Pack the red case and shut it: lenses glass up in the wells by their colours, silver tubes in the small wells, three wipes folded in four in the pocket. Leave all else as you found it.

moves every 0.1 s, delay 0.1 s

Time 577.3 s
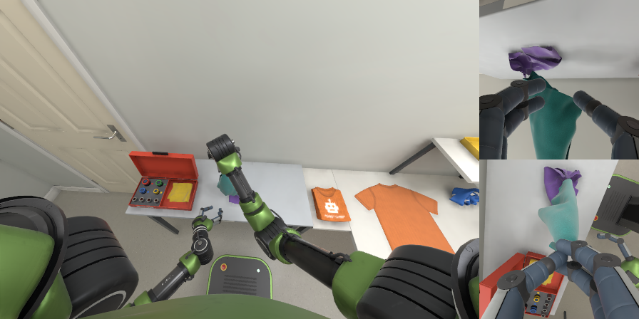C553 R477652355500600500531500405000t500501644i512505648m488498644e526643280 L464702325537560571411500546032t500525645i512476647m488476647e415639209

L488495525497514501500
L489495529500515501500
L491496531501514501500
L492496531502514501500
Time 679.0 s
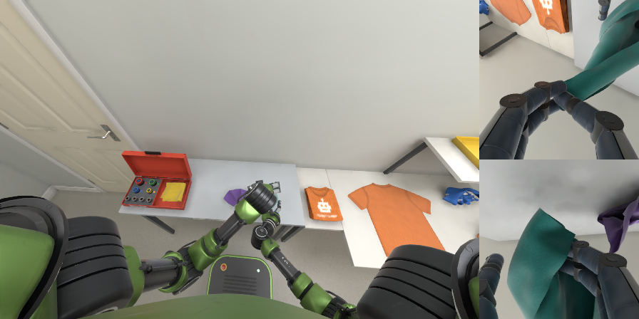C554 R537717333498550586400500497062t500425645i512504644m488504644e568656220 L539661331566559547426560529000t500502645i512500646m488498647e453658256

hold
R501500498
R503502496 L500498500
R505503493 L500497500
R507504491 L499496500
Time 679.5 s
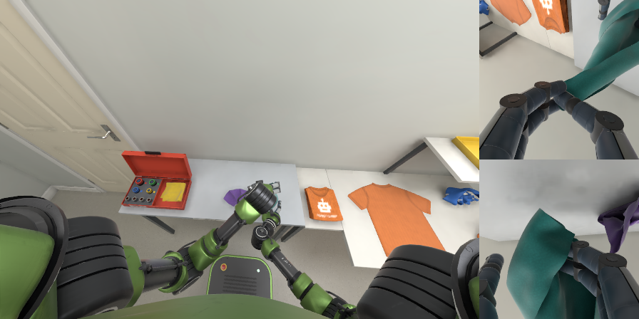C554 R538718332498550586400500497062t500425645i512504644m488504644e569655220 L540661331566559547426560529000t500502645i512500646m488498647e453658256

R509505490 L499496500
R510506489 L499496501
R510507488 L499495501
R510507488 L499495502
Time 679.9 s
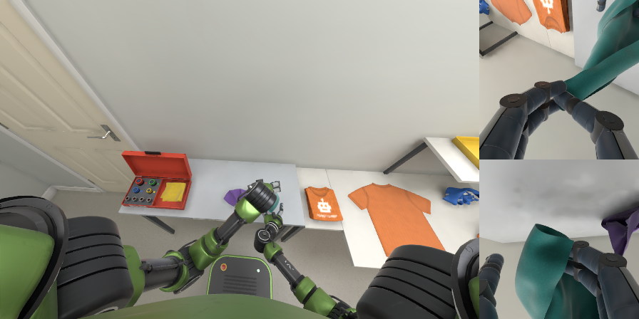C554 R541720329498550586400500497062t500425645i512504644m488504644e570654217 L539660331566559547426560529000t500502645i512500646m488498647e454658256

R510506488501500500500 L500494502
R510506487 L500495502
R510506487 L500494502
R510505488 L499494502
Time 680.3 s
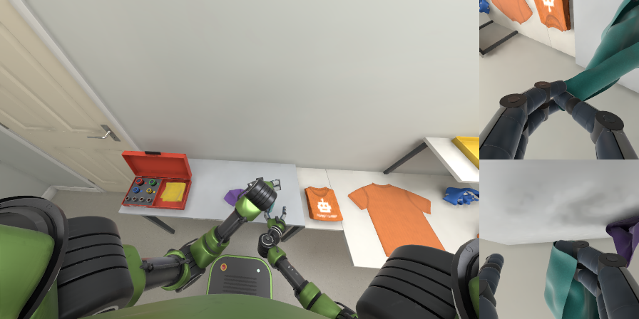C554 R545722325498550587400500497062t500425645i512504644m488504644e572653213 L540658333566559547426560529000t500502645i512500646m488498647e455658258

R510505487 L499494502
R510505487 L499495502
R509505486 L500495502
R508504486 L500495502
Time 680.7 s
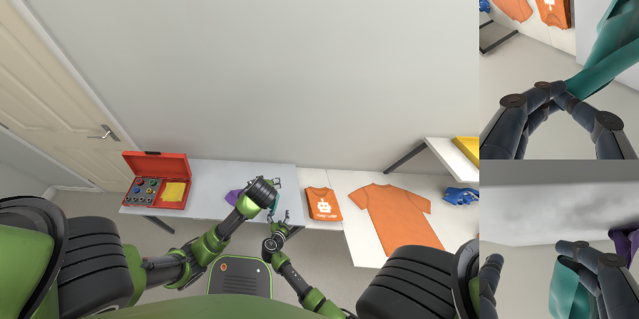C554 R549724320498550587400500497062t500425645i512504644m488504644e574652210 L540657334566559547426560529000t500502645i512500646m488498647e456657259

R506503485 L499495502
R505502484 L499496502
R505502483 L499497502
R504501483 L499497501
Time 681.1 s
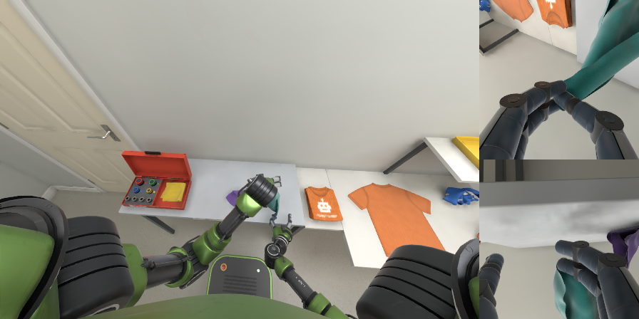C554 R551726315498550587400500498062t500425645i512504644m488504644e578650208 L540655335566559547426560529000t500502645i512500646m488498647e457657260

R504501485 L499498501
R503501487 L499498501
R502501490
R501500493 L499498500
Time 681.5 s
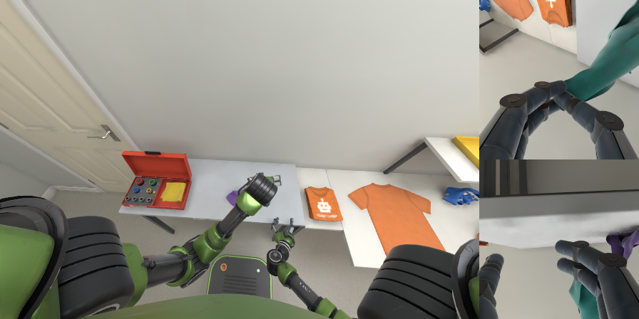C554 R553726310498550587400500497062t500425645i512504644m488504644e581649207 L540655335566559547426560529000t500502645i512500646m488498647e458657260

hold
hold
R499500499
hold
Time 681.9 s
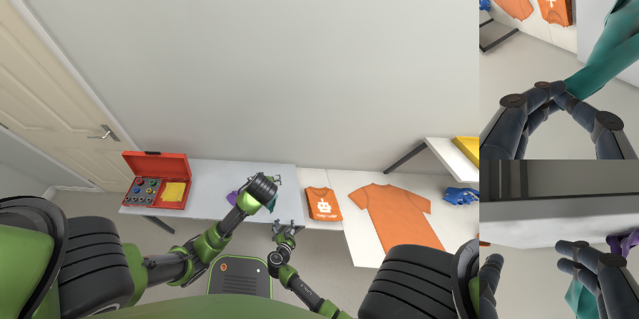C554 R553726309498550587400500498062t500425645i512504644m488504644e582648207 L540654336566559547426560529000t500502645i512500646m488498647e458657260

hold
hold
hold
hold
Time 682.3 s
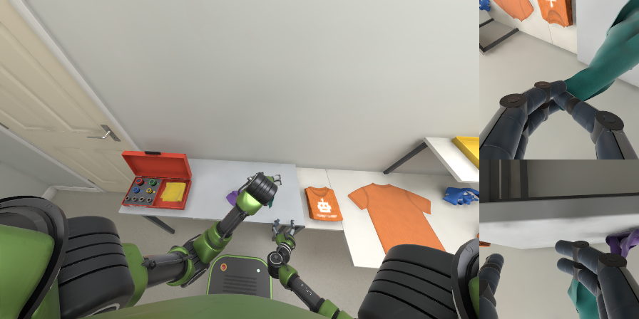C554 R553727309498550587400500498062t500425645i512504644m488504644e582648207 L540654336566559547426560529000t500502645i512500646m488498647e458657260

hold
hold
hold
hold
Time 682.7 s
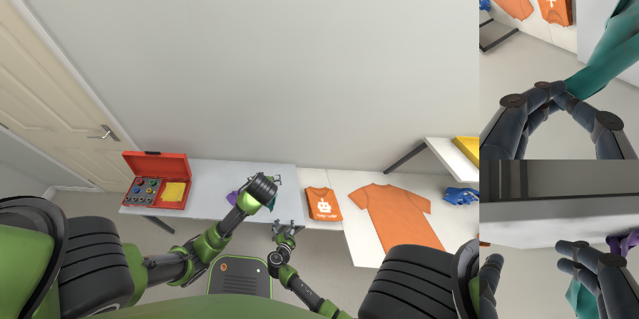C554 R553727309498550587400500497062t500425645i512504644m488504644e582648207 L540654336566559547426560529000t500502645i512500646m488498647e458657260

hold
hold
hold
hold
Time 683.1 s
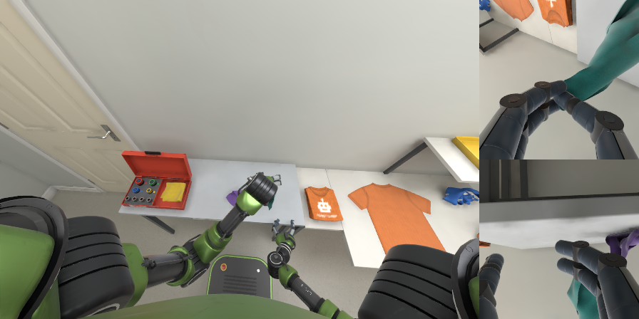C554 R553727309498550587400500497062t500425645i512504644m488504644e582648207 L540654336566559547426560529000t500502645i512500646m488498647e458657260

hold
hold
hold
hold
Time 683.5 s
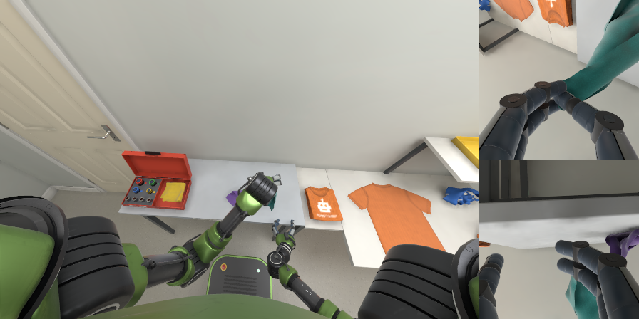C554 R553727309498550587400500497062t500425645i512504644m488504644e582648207 L540654336566559547426560529000t500502645i512500646m488498647e458657260

hold
hold
hold
hold
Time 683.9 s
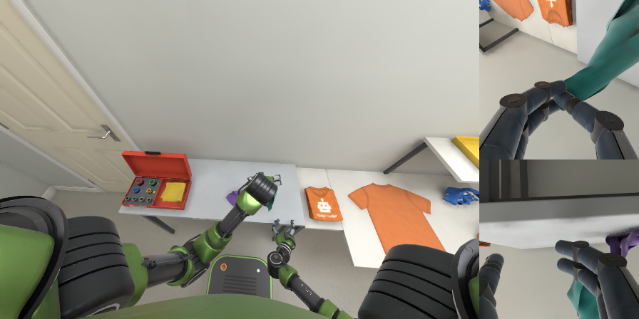C554 R553727309498550587400500497062t500425645i512504644m488504644e582648207 L540654336566559547426560529000t500502645i512500646m488498647e458657260

hold
hold
hold
hold
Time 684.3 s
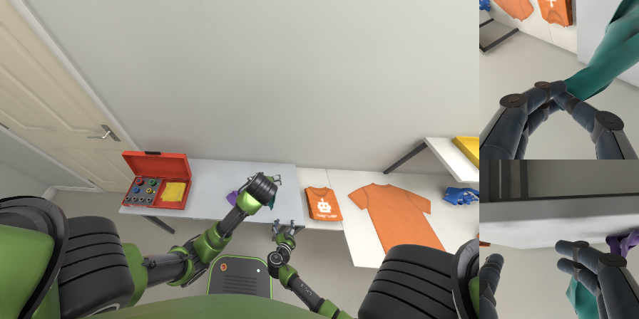C554 R553727309498550587400500497062t500425645i512504644m488504644e582648207 L540654336566559547426560529000t500502645i512500646m488498647e458657260

R499498500t500504500i500514502m500515502 L499499499500502501500
R500496500500499500500t500512500i500519502m500520502 L499499500501504503500
R500493500500498500500t500512500 L499499500501506506500
R500490501500498499500t500511500 L500499501501509509500
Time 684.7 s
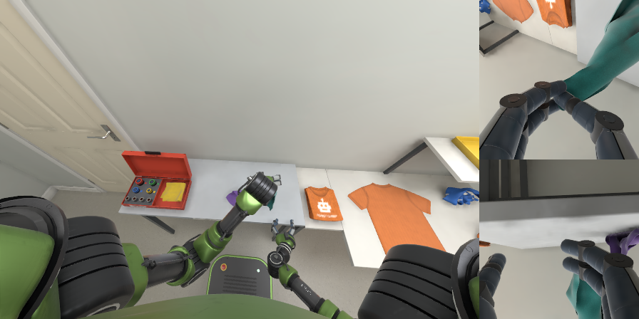C554 R553726309497550587400500497067t500430646i512514646m488515646e582648207 L540654336566560546425559531000t500502645i512500646m488498647e458657260

R499488502500497500500t500511499 L500499501502511511500
R499488502500497500500t500511500m500501500 L499499501502512512500
R500488502500497500500t500512500i500501500 L499499501502512512500
R500487502500497500500t500512500 L499498501502513512500
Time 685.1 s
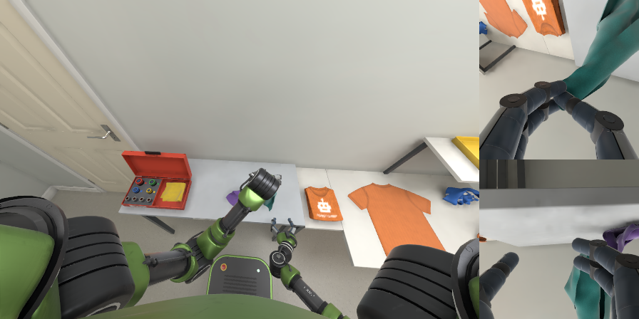C554 R553722310494550586400500493060t500447645i512523646m488524646e582647202 L540654336563568538423547543000t500502645i512500646m488498647e462656264

R500487502501496500500t500512500 L500499501502513512500
R500487502501496500500t500512500 L500498501502513512500
R500488501500496500500t500512500 L500499501502513513500
R499487502500497500500t500512500 L500498500502513512500
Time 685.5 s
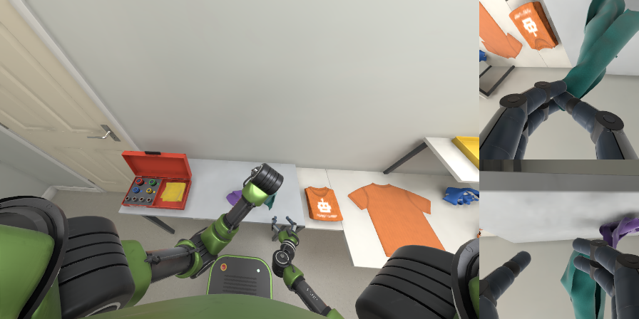C554 R553718311491550586401500489047t500460646i512524646m488524646e580645199 L540654337558575531425536555000t500502645i512500646m488498648e465655266

R499487502500497500500 L499499500502513512500
R499487502501497500500t500504499i500496499m500496499 L499499501502513512500
R500487502501496499500t500503500i500500501m500500501 L500498501502513513500
R500487502501496499500t500505499i500497499m500497499 L500498501502512513500
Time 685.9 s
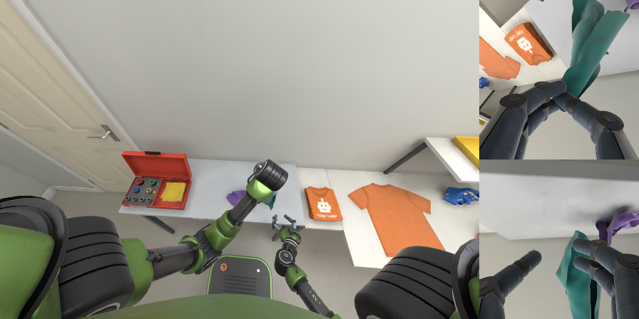C554 R553713312487550586401500485034t500471645i512522646m488522646e577643194 L540654337549584523431522569000t500502645i512500646m488498648e469653269

R500487502500496500500t500512497i500492498m500492498 L500499501502512512500
R500487502500497500500t500501500i500500499m500500499 L500499501502513512500
R500487502500497500500t500499501i500504501m500504501 L500499501502513512500
R499487502500497500500t500496502 L500498501502513512500
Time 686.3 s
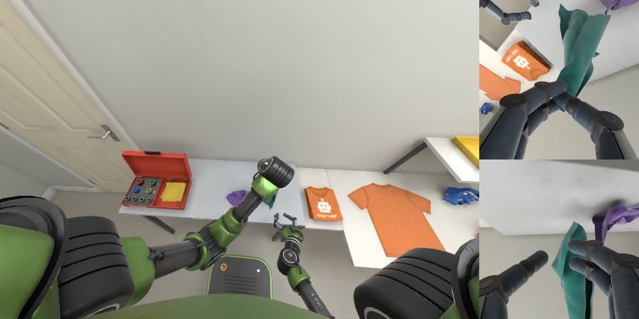C554 R553709313483550585402500481022t500479644i512518645m488518645e574642190 L540654338540590519439511579000t500502645i512500646m488498648e472652271

R499488502500496500500 L499499501502513512500
R499488502500496500500 L500499500502513512500
R499488502 L500499500502512511500
R499489501501497500500 L500499500502510510500
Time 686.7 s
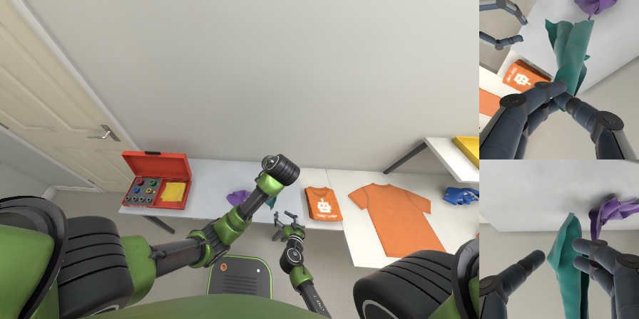C554 R553705313480550584403500476032t500475646i512524647m488524647e570641187 L540654338529595515452501588000t500502645i512500646m488498648e475650272

R499492501 L499499500501507507500
R500495500 L499499500501505505500
R499497500 L499499499
hold
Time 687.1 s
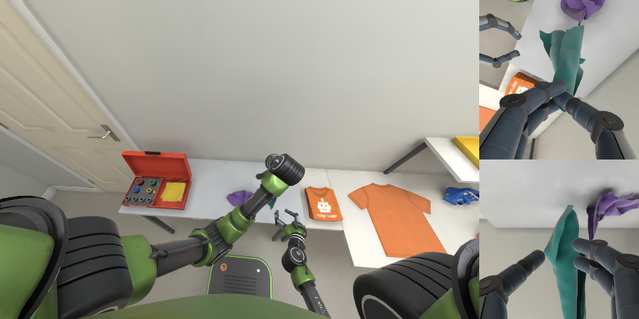C554 R553702314477550584403500474032t500475646i512524647m488524647e567641185 L540654338520597514462494592000t500502645i512500646m488498648e477649273

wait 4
L498499499
hold
R498499499
hold
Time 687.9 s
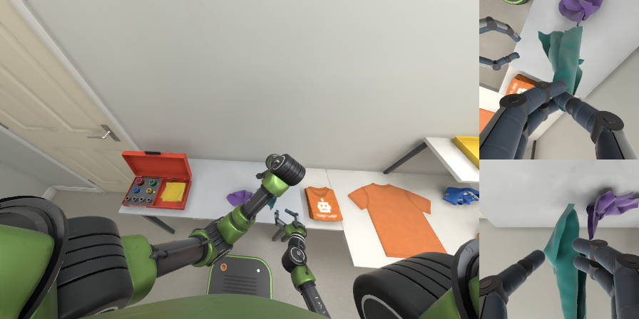C554 R553702314477549584403500474032t500475646i512524647m488524647e567641185 L540654338520597514463494593000t500502645i512500646m488498648e477650273

hold
hold
L498499499
R498500499 L497499499 B500499500
R497500499 L496499499 B500498500
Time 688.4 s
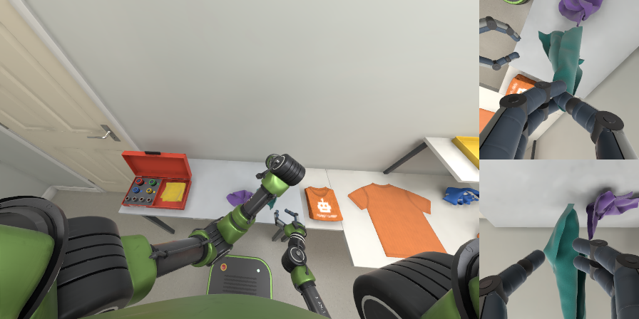C554 R553702314477549584403500474032t500475646i512524647m488524647e568641186 L540654338520597514463494593000t500502645i512500646m488498648e477650273

R495500500 L495500499 B500496500
R494499500 L494500500 B500495500
R492499500 L492499500 B500493500
R490499500 L490499500 B500492500
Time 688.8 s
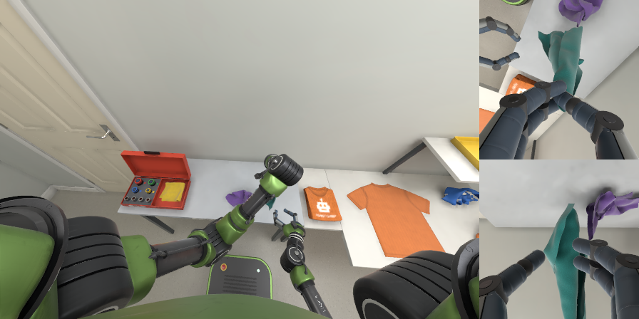C554 R556701309476549583404500472032t500475646i512524647m488524647e579640182 L542653333520597515461494592000t500502645i512500646m488498648e481649266

R488500500 L488499500 B500490500
R487500500 L487500500 B500489500
R486500501 L486500500 B500488500
R484499501 L485500500 B500487500
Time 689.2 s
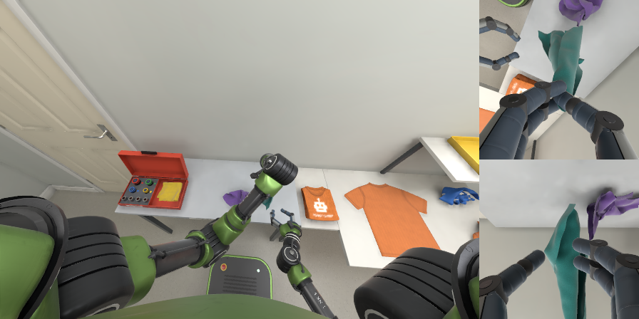C554 R547701315476549584404500472032t500475646i512524647m488524647e580641192 L533653339520597515461494592000t500502645i512500646m488498648e474650271

R483499501 L483499500 B500486500
R482499500 L481499500 B500486500
R481499501 L481499501 B500485500
R480499501 L480499501 B500484500
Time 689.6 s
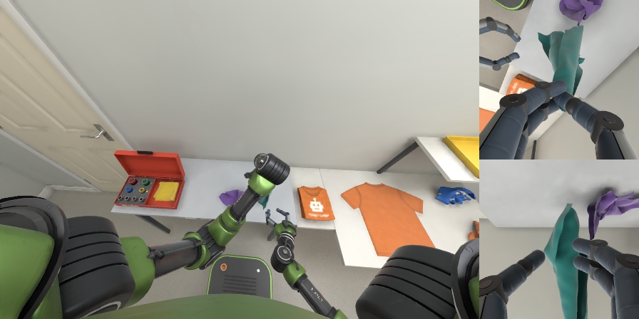C554 R540700314476549584404500472032t500475646i512524647m488524647e586643198 L526653337520597515460494592000t500502645i512500646m488498648e470651268

R480500501 L480500501 B500483500
R480500501 L480500500 B500483500
R480500501 L480499501 B500484500
R480499500 L479499500 B500484500
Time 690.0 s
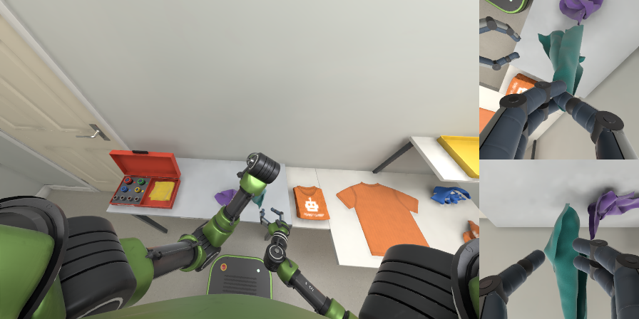C553 R535700315476549584404500473032t500475646i512524647m488524647e589644207 L521652339520597515461494592000t500502645i512500646m488498648e467651268

R479499501 L478499501 B500484500
R479499501 L480499500 B500484500
R480500501 L481500500 B500484500
R482500500 L482499500 B500485500
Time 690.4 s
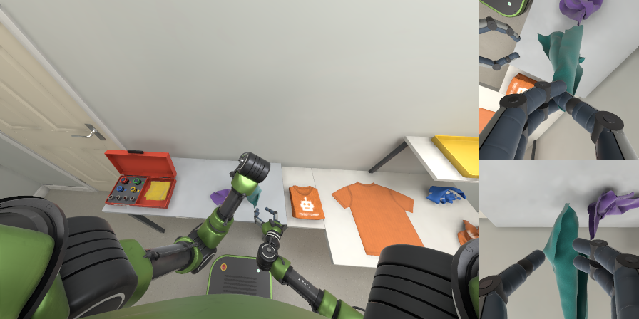C554 R529702313477549584404500473032t500475646i512524647m488524647e589649210 L515654337520597514462494592000t500502645i512500646m488498648e465655264

R483499500 L483499500 B500486500
R483499500 L483499500 B500487500
R484499500 L484500500 B500488500
R485499500 L485499500 B500489500
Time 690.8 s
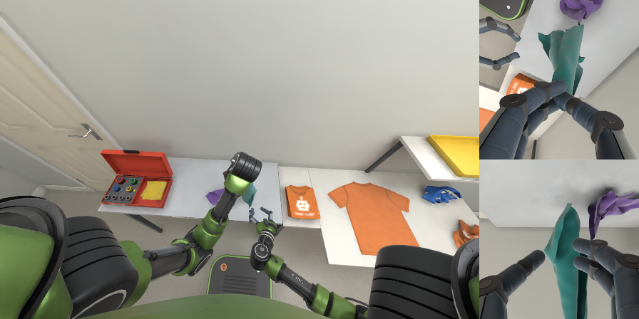C553 R524697318476549583404500472032t500475646i512524647m488524647e590646220 L510649341519597515460494592000t500502645i512500646m488498648e464651266

R487500500 L487499500 B500491500
R489500500 L489499500 B500492500
R491500500 L490500500 B500493500
R492499500 L492500499 B500494500
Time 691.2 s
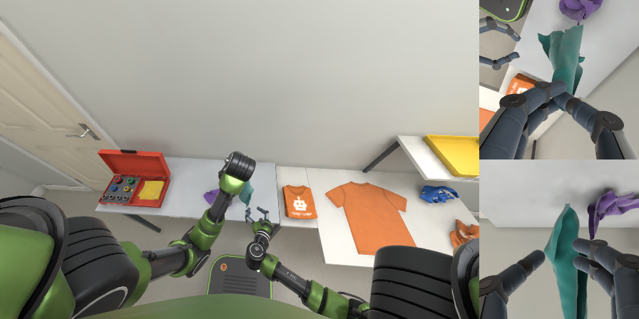C554 R518702315476549584404500472032t500475646i512524647m488524647e585652219 L504654339520597515461494592000t500502645i512500646m488498648e459656262

R494499499 L494499499 B500496500
R496499499 L496499499
L497499499
hold
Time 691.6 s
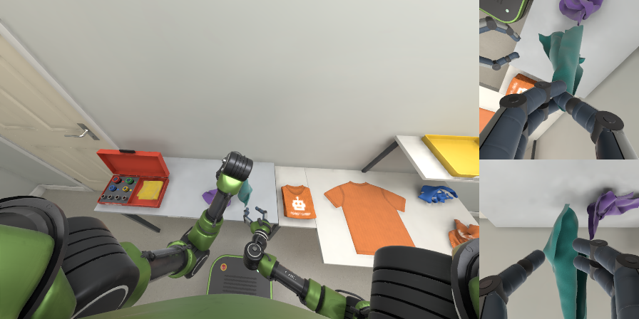C554 R517702316476549583404500472032t500475646i512524647m488524647e584653222 L503654340519597515461494592000t500502645i512500646m488498648e459657263

hold
hold
hold
hold
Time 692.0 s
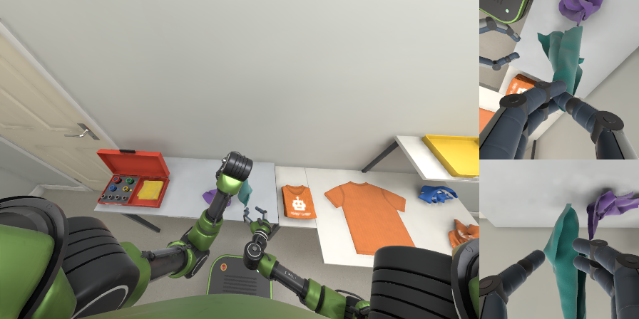C554 R516702315476549584404500472032t500475646i512524647m488524647e583653220 L502654339520597515461494592000t500502645i512500646m488498648e458656262

hold
hold
hold
hold
R496505499500502500500
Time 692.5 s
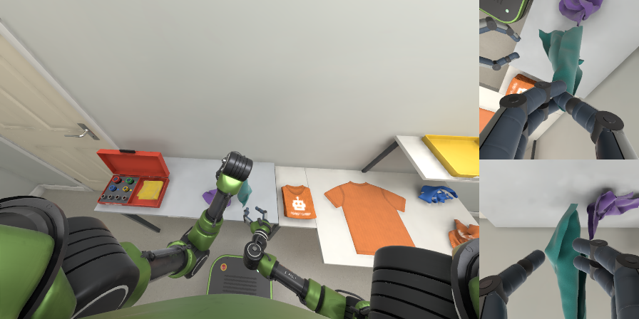C554 R516702315476549584404500472032t500475646i512524647m488524647e583653220 L502654339520597515461494592000t500502645i512500646m488498648e458656262

R493511499501505500500
R489517499501508500500
R487521499501509500500
R485523499501510500500
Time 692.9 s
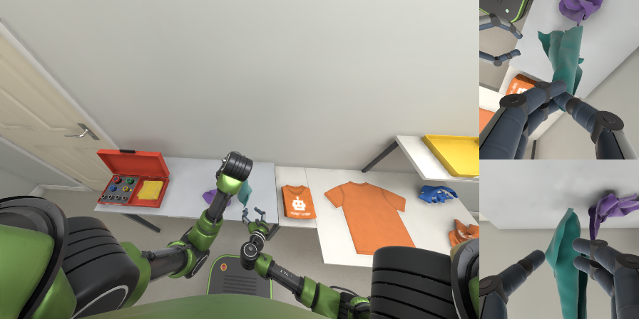C554 R515707316481549585402500478032t500475646i512524647m488524647e579655227 L503654340519597515461494592000t500502645i512500646m488498648e459657263

R485524499501510500500
R485524499501511500500
R486523499500511500500
R488520499500509500500
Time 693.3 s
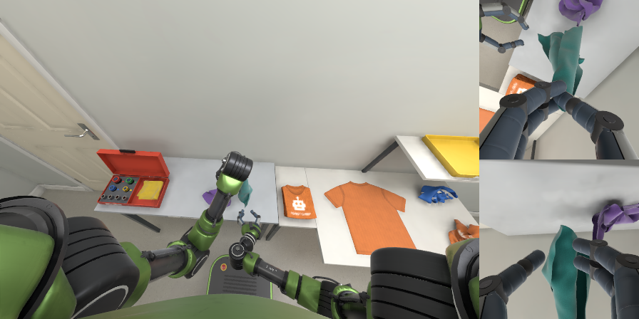C554 R509715315493547588400500492032t500475646i512524647m488524647e566658232 L502654339520597515461494592000t500502645i512500646m488498648e458656262

R491515500500507500500
hold
R497503499
hold
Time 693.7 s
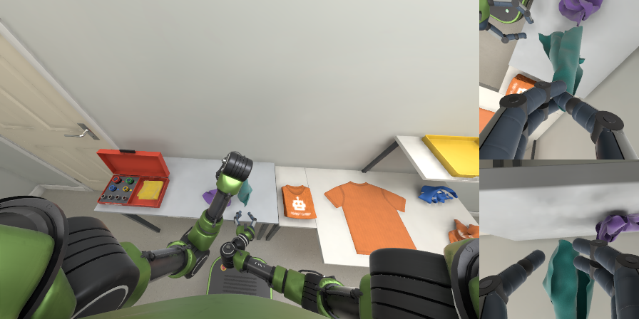C554 R506720315500547588400500499032t500475646i512524647m488524647e561658235 L502654339520597515461494592000t500502645i512500646m488498648e458656262

hold
hold
hold
hold
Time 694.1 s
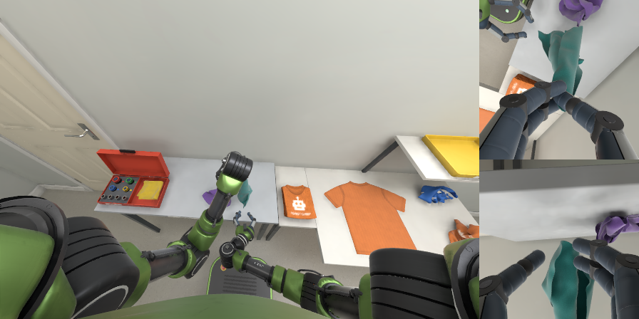C554 R506720315500547588400500499032t500475646i512524647m488524647e560658235 L502654339520597515461494592000t500502645i512500646m488498648e458656262

R501499499
hold
hold
hold
R500500503t500503500i500497500m500497500
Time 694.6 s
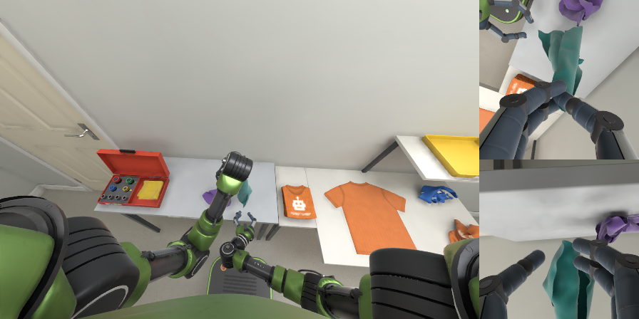C554 R506720315500547588400500499032t500475646i512524647m488524647e561658235 L502654339520597515461494592000t500502645i512500646m488498648e458656262

R500501507t500506498i500496499m500496499
R501501511t500503500i500497500m500497500
R501501513t500506498i500495499m500495499
R501501515t500499500i500501500m500501500
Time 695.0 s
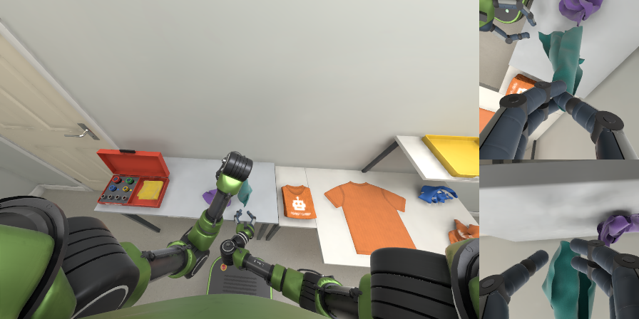C554 R506720319500547588400500499023t500480645i512520646m488520646e559658235 L502654339520597515461494592000t500502645i512500646m488498648e458656262

R500501515t500499501i500501501m500501501
R501501515
R501501515t500499501
R501501512
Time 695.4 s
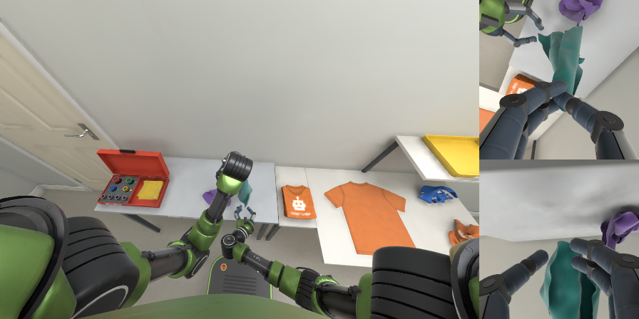C554 R506721324500547588400500499025t500479646i512521647m488521647e557658236 L502654339520597515461494592000t500502645i512500646m488498648e458656262

R500500509
R500500505
hold
hold
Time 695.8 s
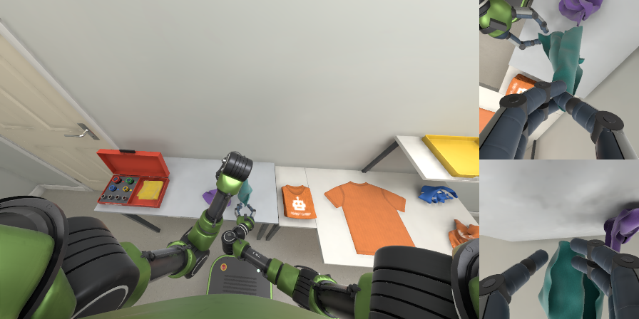C554 R507721327500547588400500499025t500479646i512521647m488521647e556658237 L502654339520597515461494592000t500502645i512500646m488498648e458656262

hold
hold
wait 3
R499500501
R499500503
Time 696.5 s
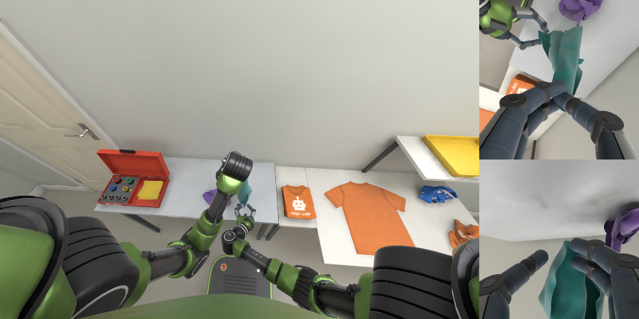C554 R507721327500547588400500499025t500479646i512521647m488521647e555658237 L502654339520597515461494592000t500502645i512500646m488498648e458656262

hold
R499500501
hold
hold
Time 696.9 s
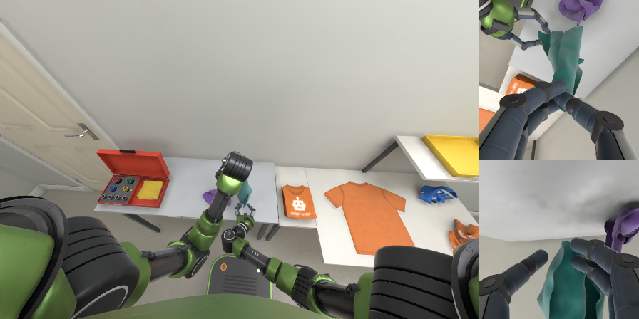C554 R506722328500547588400500499025t500479646i512521647m488521647e555658237 L502654339520597515461494592000t500502645i512500646m488498648e458656262

hold
Rt500505500i500495500m500495500
Ri500494500m500494500
Rt500506500i500494500m500494500
Rt500506500i500494500m500494500
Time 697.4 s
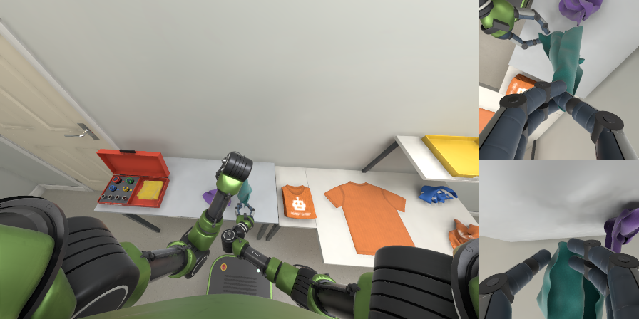C554 R506722328500547588400500499015t500483646i512516647m488516647e555658237 L502654339520597515461494592000t500502645i512500646m488498648e458656262

Rt500505500i500494500m500494500
Rt500506500i500494500m500494500
Rt500506499i500493499m500493499
Rt500506499i500493499m500493499
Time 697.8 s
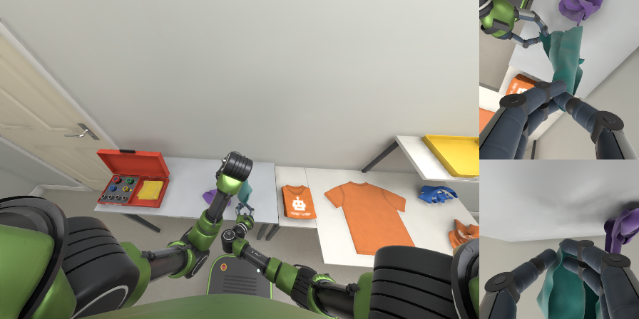C554 R506722328500547588400500499001t500490646i512509647m488509647e555658237 L502654339520597515461494592000t500502645i512500646m488498648e458656262

Rt500505500i500494500m500494500
Rt500504500i500495500m500495500
Rt500505500i500494500m500494500
Rt500502499i500497499m500497499
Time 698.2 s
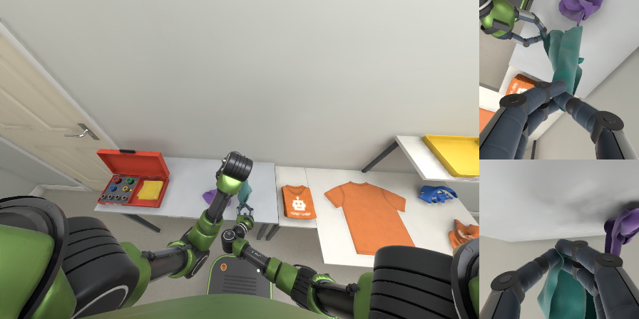C554 R506722328500547588400500499000t500493646i512505648m488505648e555658237 L502654339520597515461494592000t500502645i512500646m488498648e458656262

Rt500511495i500490496m500491496
Rt500519490i500484492m500484492
Rt500524487i500480490m500481490
hold
Ri500481490
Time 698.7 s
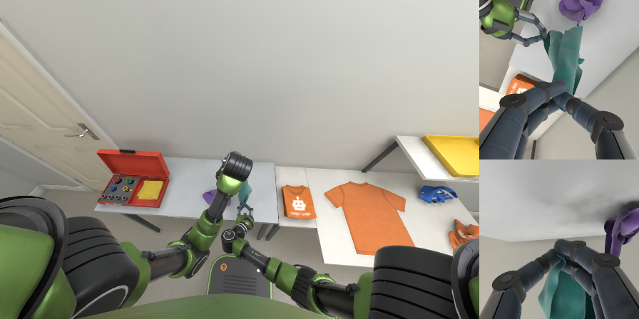C554 R506722328500547588400500499000t500495646i512503648m488503647e555658237 L502654339520597515461494592000t500502645i512500646m488498648e458656262

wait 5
R505498499500499500500 L495501499
R510497499500498500500 L490504499501500499500
R517495500500497500500 L483507499
R522494500500496500500 L478509498501500498500
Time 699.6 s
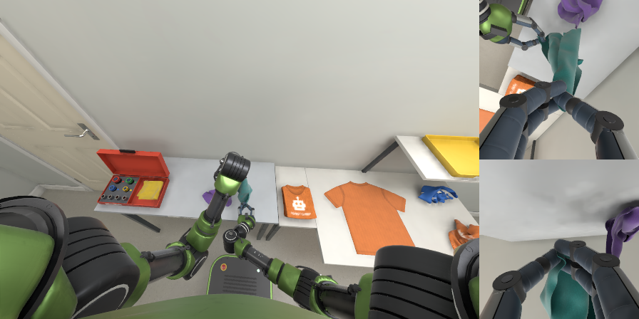C554 R508721328498547588400500498000t500495646i512503648m488503647e556658236 L500655339520597515461494592000t500502645i512500646m488498648e457656261

R527493501500495500500 L472512498501500498500
R529492501500494500500 L469513498502501497500
R530490501499493500500 L468515499502501497500
R530487501500493500500 L469517498502500497500
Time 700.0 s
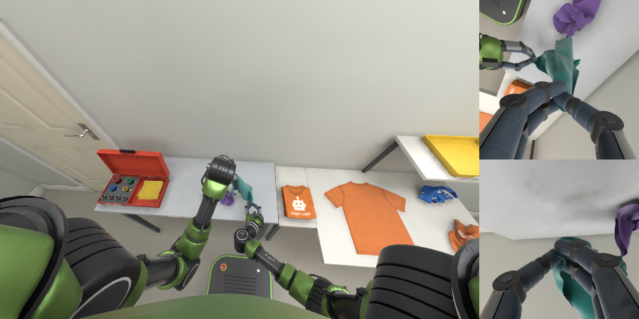C554 R518719329492548587400500491000t500495646i512503648m488503647e564658230 L490659339523596516461494592000t500502645i512500646m488498648e451658254

R529483502500493500500 L472521497502500497500
R527480502500494500500 L475525496502500496500
R525477502500494500500 L479529495502500496500
R523475502500494500500 L482531495503500495500
